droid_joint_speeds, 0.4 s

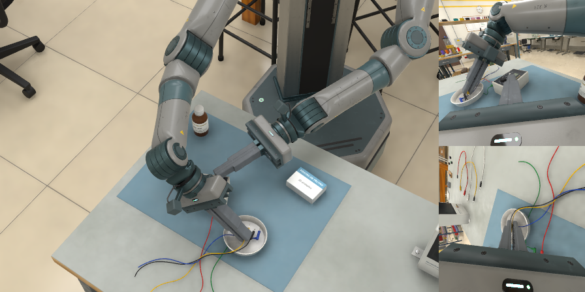R joints 59 40 -25 46 -99 81 20, 810 -456 26, 42 54 -73, -36 -64 -68, 4. L joints 59 -21 -77 49 71 -7 161, 655 -480 58, 35 -92 -16, -93 -35 0, 0. Torso joints 665. Camera 1449 -576 1254, -59 7 -81, 19 98 -5

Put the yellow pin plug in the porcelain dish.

[0.00, 0.00, 0.00, 0.00, 0.00, 0.00, 0.00, 0.85, 0.00, 0.00, 0.00, 0.00, 0.01, 0.00, 0.00, 1.00, 0.000]
